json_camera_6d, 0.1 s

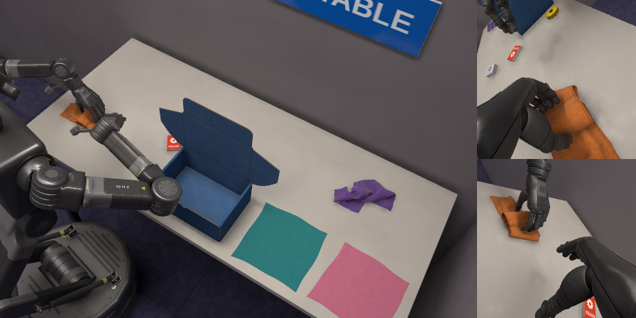R -467 -90 1748, -5 47 88, -5 -88 47, 96, tips 15 -12 123, 21 106 124, 4 107 125, -13 107 122, -28 104 102. L -607 -175 1919, -10 56 82, -83 -51 24, 55, tips 15 -11 125, 21 -80 125, 4 -81 125, -13 -80 122, -27 -82 109. Base. Camera 2297, 4 -59 -81
{"right": {"position": [-0.467, -0.090, 1.748], "rotation": [-0.997, 0.022, -0.071, -0.053, -0.881, 0.471], "gripper": 0.096, "thumb": [0.015, -0.012, 0.123], "index": [0.021, 0.106, 0.124], "middle": [0.004, 0.107, 0.125], "ring": [-0.013, 0.107, 0.122], "little": [-0.028, 0.104, 0.102]}, "left": {"position": [-0.607, -0.175, 1.919], "rotation": [-0.553, 0.659, -0.510, -0.828, -0.505, 0.245], "gripper": 0.055, "thumb": [0.015, -0.011, 0.125], "index": [0.021, -0.080, 0.125], "middle": [0.004, -0.081, 0.125], "ring": [-0.013, -0.080, 0.122], "little": [-0.027, -0.082, 0.109]}, "base": [0.000, 0.000, 0.000]}

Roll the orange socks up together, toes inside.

{"right": {"position": [-0.467, -0.090, 1.748], "rotation": [-0.997, 0.022, -0.071, -0.053, -0.881, 0.471], "gripper": 0.096, "thumb": [0.015, -0.012, 0.123], "index": [0.021, 0.106, 0.124], "middle": [0.004, 0.107, 0.125], "ring": [-0.013, 0.107, 0.122], "little": [-0.028, 0.104, 0.102]}, "left": {"position": [-0.609, -0.176, 1.920], "rotation": [-0.553, 0.658, -0.510, -0.827, -0.506, 0.244], "gripper": 0.047, "thumb": [0.015, -0.015, 0.125], "index": [0.021, -0.076, 0.125], "middle": [0.004, -0.076, 0.125], "ring": [-0.013, -0.076, 0.122], "little": [-0.027, -0.078, 0.109]}, "base": [0.000, 0.000, 0.000]}
